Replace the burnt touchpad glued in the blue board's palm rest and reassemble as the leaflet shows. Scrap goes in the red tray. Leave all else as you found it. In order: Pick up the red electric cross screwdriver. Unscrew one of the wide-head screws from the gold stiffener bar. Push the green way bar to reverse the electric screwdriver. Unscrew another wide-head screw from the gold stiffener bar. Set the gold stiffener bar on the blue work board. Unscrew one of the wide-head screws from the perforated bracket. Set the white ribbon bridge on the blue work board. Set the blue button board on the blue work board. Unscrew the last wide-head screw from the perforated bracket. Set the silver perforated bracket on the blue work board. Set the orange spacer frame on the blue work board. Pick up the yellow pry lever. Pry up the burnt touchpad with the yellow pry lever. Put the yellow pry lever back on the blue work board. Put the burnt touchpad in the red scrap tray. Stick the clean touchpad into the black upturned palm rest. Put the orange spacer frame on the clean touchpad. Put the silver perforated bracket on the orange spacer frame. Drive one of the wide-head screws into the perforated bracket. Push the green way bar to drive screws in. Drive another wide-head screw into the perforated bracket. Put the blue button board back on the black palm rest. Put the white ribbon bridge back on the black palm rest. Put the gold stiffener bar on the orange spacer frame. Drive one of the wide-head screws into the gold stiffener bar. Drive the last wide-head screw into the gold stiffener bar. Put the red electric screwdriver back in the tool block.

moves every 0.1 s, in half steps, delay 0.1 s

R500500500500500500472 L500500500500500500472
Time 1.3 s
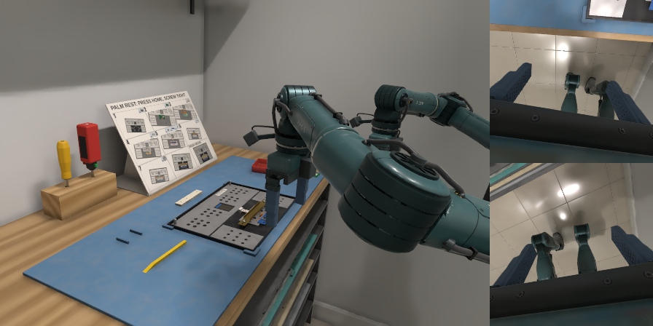C518 R590580468500600500556500583110e650536511 L523574407500600501556500583110e538532335

R491498505503500505500 L491496505503500505500
R479496515507500512500 L476492514508498514500
R461490528515500521500 L453482526517496525500
R445486540522500529500 L430474539524494537500
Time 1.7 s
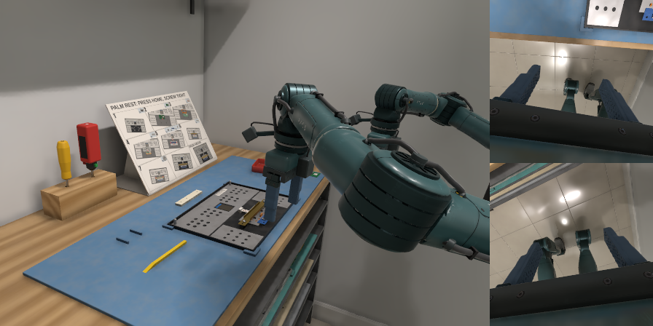C518 R585579471492600505556500583082e651535511 L518573410490599507555500584082e539532334

R441486542523500531500 L413466549530494547500
R449488535519500528500 L407460555533494552500e502494496
R464490526513500522500 L416462547530494547500e502494496
R477492516508500514500 L435470536524494537500
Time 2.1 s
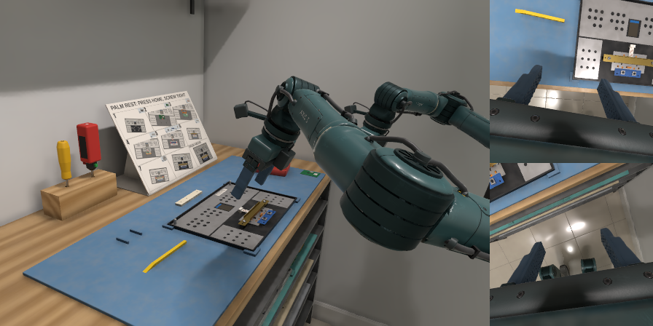C518 R575576478472594518555500583082e651535511 L499565420456586526551500586082e539531334

R487496510507500508500 L455480526516496528500
L472490516510498517500
L486494508506500510500
hold
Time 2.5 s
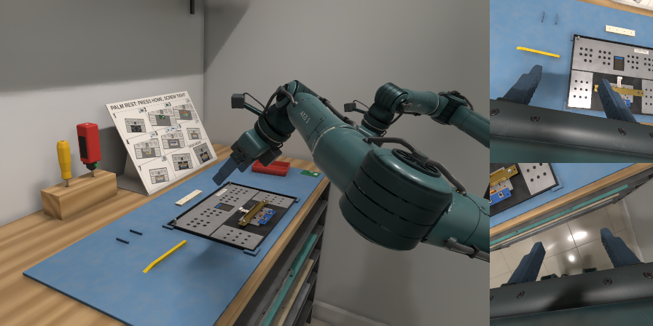C518 R573576480469593521555500583082e651535511 L492562424444577532549500587082e539532334

L498500501
hold
hold
R500494500 L500494500
R500482500e502478499 L500482500e500480500
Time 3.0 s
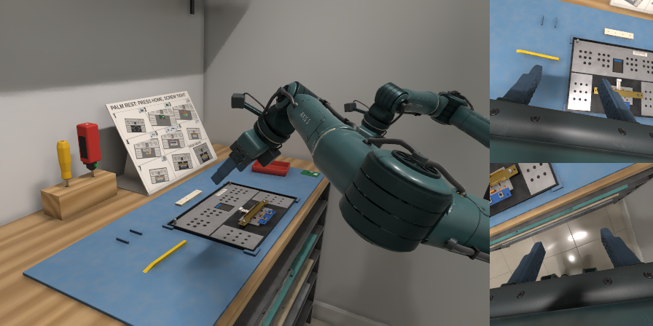C518 R573576480469593521555500583082e651535511 L492562424443576532549500587082e539532334

R500464500e502460499 L500464500e500462500
R500452500e500452500 L502450499e501452502
R500448500e500454500 L500446500e501452502
R500452500e500454500 L500452500e501454502
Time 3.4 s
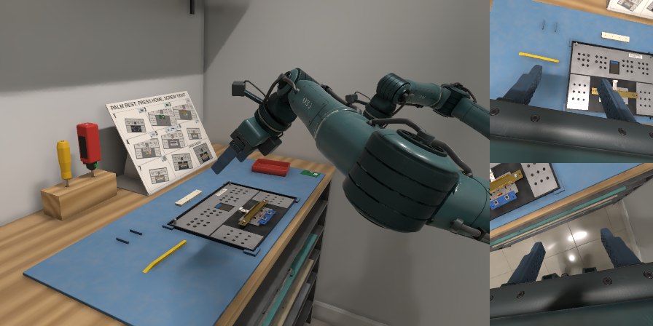C518 R573569480469593521555500583082e651528511 L492554424444576532549500587082e539525334

R500456500e500456500 L500456500e500458500
R500464500e500460500 L500466500e500460500
R500478500e501472502 L499480498e499470498
hold
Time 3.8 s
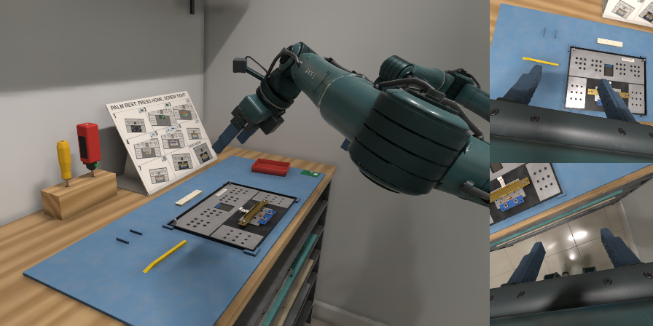C518 R573559480469593521555500583082e651518511 L492545424444576532549500587082e539516334

R500502500
hold
hold
hold
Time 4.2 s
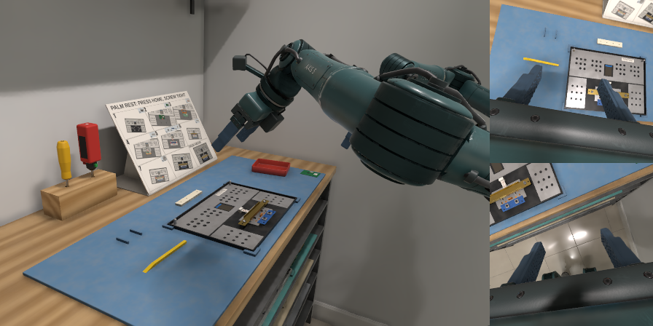C518 R573558480469593521555500583082e651517511 L492544423444576532549500587082e539514334

B501501497
B504503489
B509506478
B513510467
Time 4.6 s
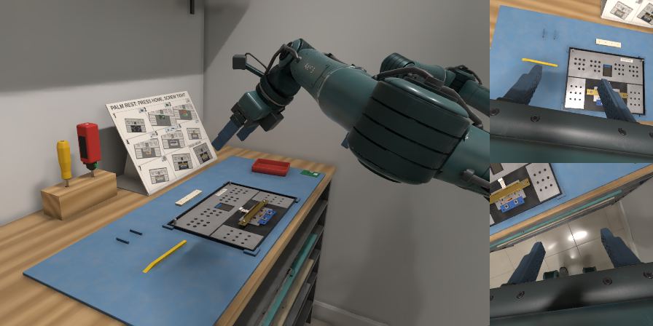C518 R574558481469593522557500582082e653517511 L492544427444576533551500586082e535514338

B517513457
B521515448
B525517440
B528519433
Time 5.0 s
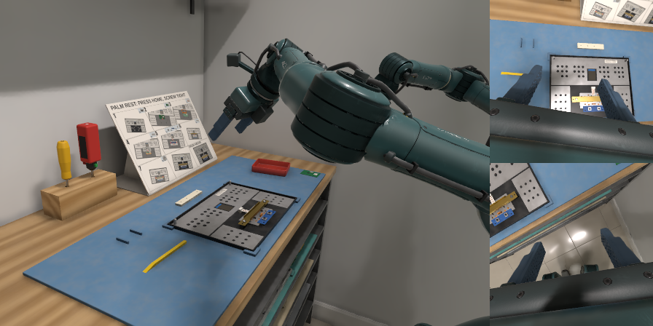C518 R578558491472593526568500574082e661517510 L489544448449576540562500578082e518514356

B530521428
B531521423
B532522421
L501500502 B533522420
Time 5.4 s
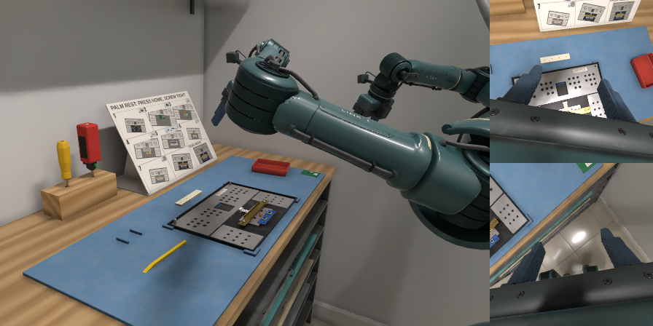C518 R587558506479593531582500557082e672517506 L490544484459576551578500563082e499514388

B533522421
B532521423
B530520426
B528519432
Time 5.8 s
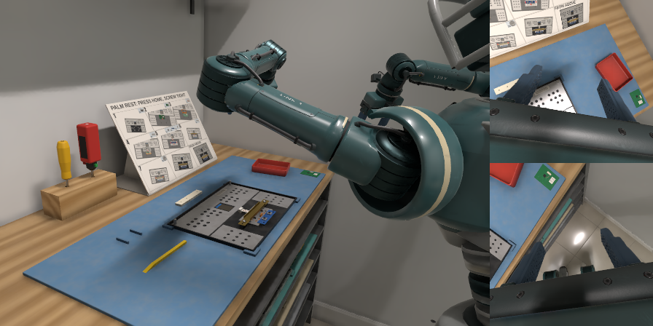C518 R600558520487593535593500536082e683517499 L501544521472576559590500543082e487514425

B525517439
B521515446
B518513455
B514511465
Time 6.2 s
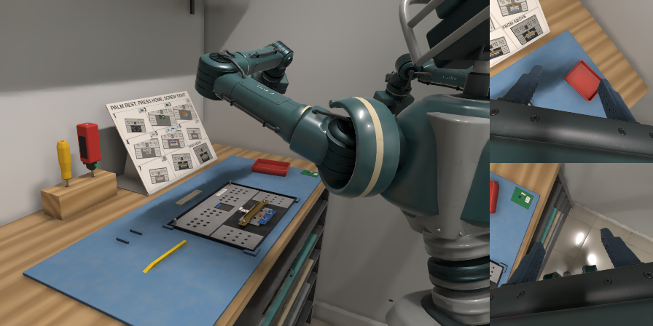C518 R612558528493593537598500519082e689517493 L515544546483576562597500526082e484514452

B510507476
B505504486
hold
hold
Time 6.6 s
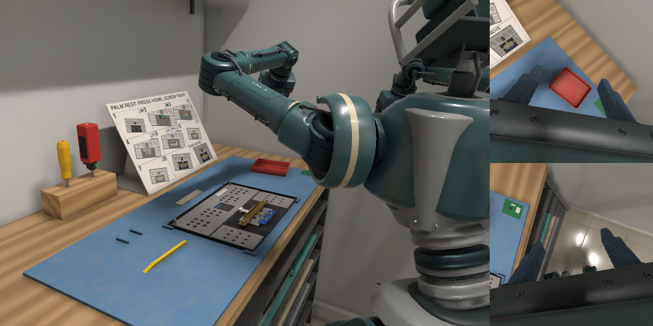C518 R616558530496593537599500513082e691517491 L521544555487576563598500520082e484514461

hold
hold
hold
L482500490499496498486
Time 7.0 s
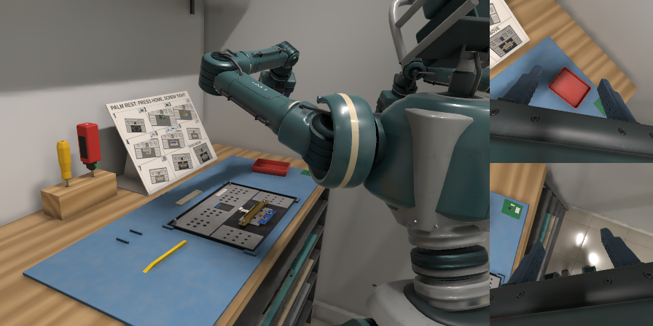C518 R616558530496593537599500513082e691517491 L521544554487576564598500520082e484514460

L461502477497492499500
L433502461496488498500
L408502447496484498500
L392504439495480496500e453518432
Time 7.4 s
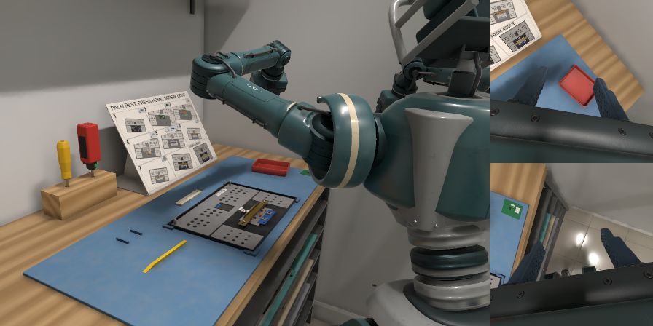C518 R616558530495593537599500513082e691517491 L507545546483578561596499528068e476517452

L388504436494480497500e456518426
L387504435494480497500e462522427
L384504434492478495500e466524427
L384506434492478495500
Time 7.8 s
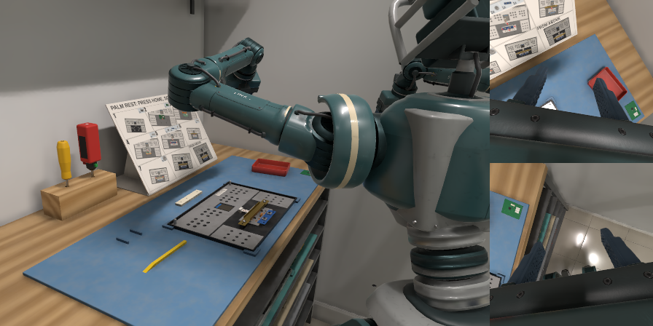C518 R616558530495593537599500513082e691517491 L483546532477581554590497543068e468522436

L386506433494478497500
L386504433494478497500
L387502435494478497500
L387504435494478497500
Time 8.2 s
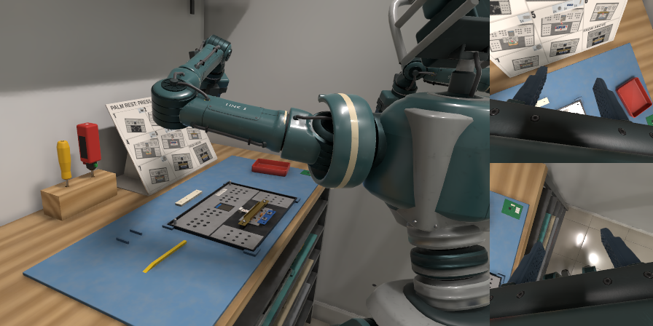C518 R616558530495593537599500513082e691517491 L461547519472584547583496555068e465527426

L386504433494478497500
L386504433494478497500
L387504435494480497500
L387504435494480497500
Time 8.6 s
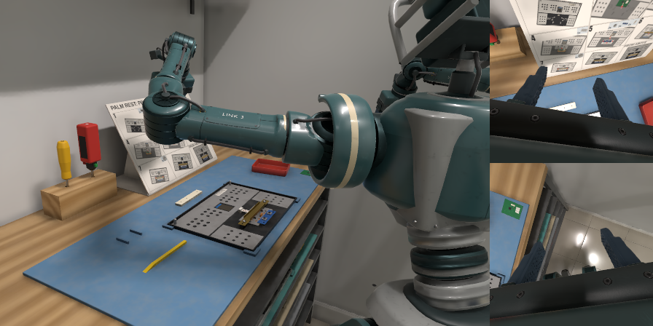C518 R616558530495593537599500513082e691517491 L437548504468587539574497568068e463532417

L386504433494478497500
L389504433494478497500
L391504434494478497500
L409504445495482499500
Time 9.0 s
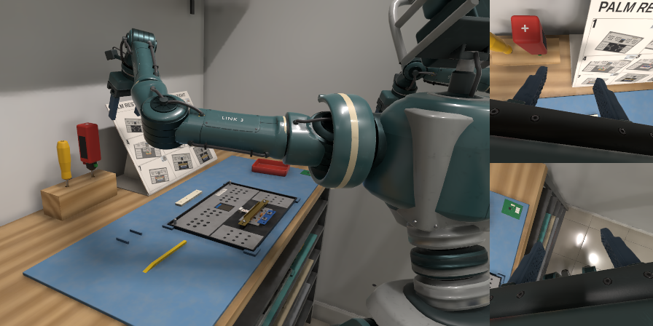C518 R616558530496593537599500513082e691517491 L413549489466589530562498578068e463533414

L428502457497486499500
L454500474498492501500
L474500488498494501500
L488498495
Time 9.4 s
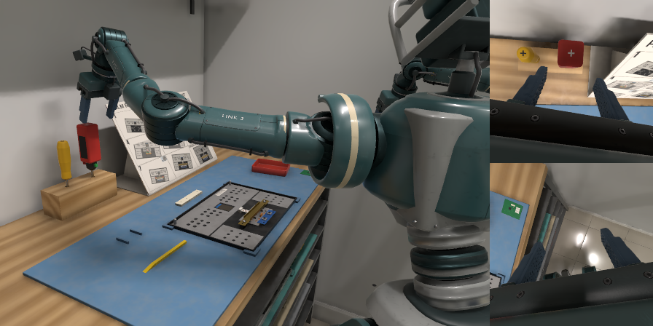C518 R616558530496593537599500513082e691517491 L399550480465591524555499584068e463532416

hold
hold
hold
L492518507500496500500
L482538513500490500500
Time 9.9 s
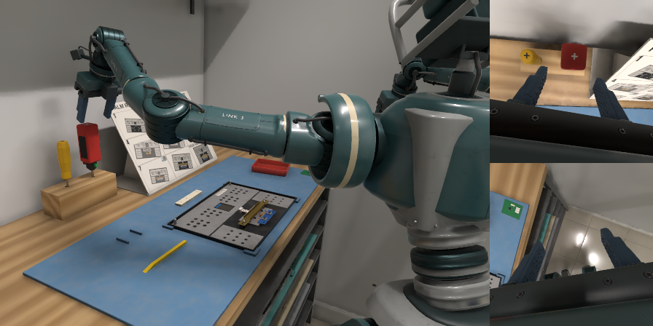C518 R616558530496593537599500513082e691517491 L399549480465590524554499584068e463532417

L470560520500484500500
L465576523500482500500
L467574519500486500500
L474560515500492500500
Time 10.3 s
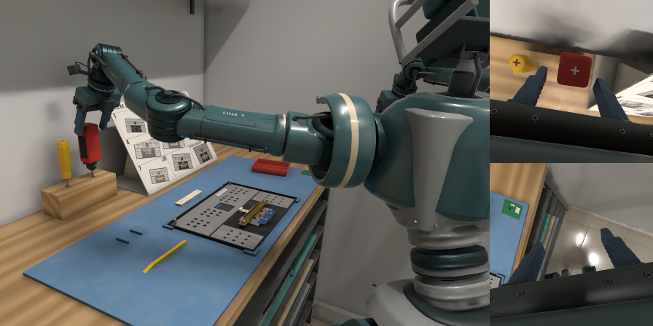C518 R616558530496593537599500513082e691517491 L393561484463591520545499589068e463532421

L483540510
L490524506500500500460
L495510503500500500460
L498502501500500500460
